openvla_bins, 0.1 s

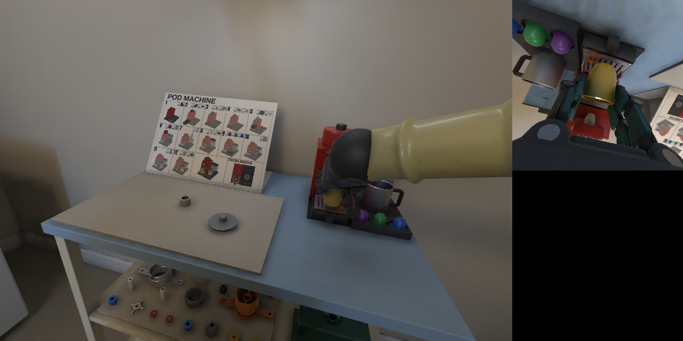R 199 39 577, 17 26 95, -96 -15 22, 49. Camera 341, 7 -92 -38

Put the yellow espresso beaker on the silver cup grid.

127 128 129 128 128 128 88
